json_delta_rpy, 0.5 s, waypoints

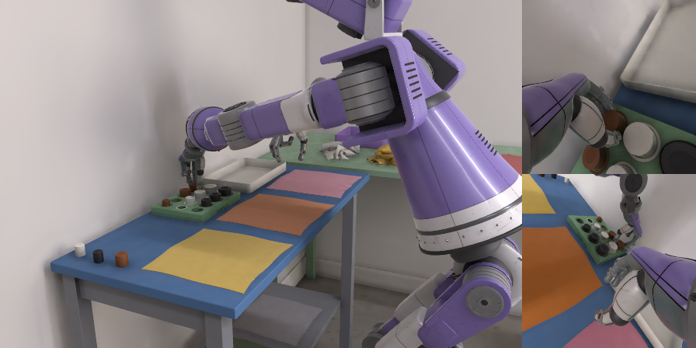R 433 -222 123, 0 0 -100, 84 54 0, 50, tips 15 15 124, 23 79 125, 6 79 125, -10 40 66. L 686 -79 41, 0 0 -100, -85 53 0, 33, tips 15 -22 124, 24 -70 125, 6 -70 125, -10 -43 56. Base. Camera -226 1071 484, 49 -83 -27, -86 -50 -2

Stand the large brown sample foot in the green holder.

{"right": {"position": {"x": 0.3, "y": 0.0, "z": -0.1}, "rotation": {"roll": 0.0, "pitch": 0.0, "yaw": 0.1}, "thumb": {"thumb_x": 0.1, "thumb_y": -0.2, "thumb_z": 0.0}, "index": {"index_x": 0.0, "index_y": 0.2, "index_z": 0.0}, "ring": {"ring_x": 0.0, "ring_y": 0.0, "ring_z": 0.1}}, "left": {"position": {"x": 0.2, "y": 0.1, "z": -0.3}, "grip": 0.49, "thumb": {"thumb_x": 0.0, "thumb_y": 6.1, "thumb_z": 0.2}, "index": {"index_x": 0.3, "index_y": -7.6, "index_z": 0.3}, "middle": {"middle_x": 0.0, "middle_y": -7.2, "middle_z": 0.2}, "ring": {"ring_x": 0.0, "ring_y": 2.5, "ring_z": 5.0}}, "base": {"forward": -0.1, "left": 0.0, "turn_left": 0.0}}
